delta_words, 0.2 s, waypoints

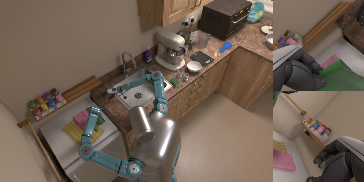R -352 1357 1121, -56 83 -5, -83 -56 -9, 32, tips 15 23 124, 21 70 126, 4 70 125. L -432 1272 879, -5 100 6, 70 8 -71, 1, tips 15 -42 123, 21 -57 124, 5 -58 124. Base. Camera 2399, -5 75 66, 100 6 0

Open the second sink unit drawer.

R left 1 up 5 near 2 cw 5 tipleft 1 open 1t500500500i500500500m500500500 L near 9 ccw 1 close 1t502487495i499509497m500503499 B500500500
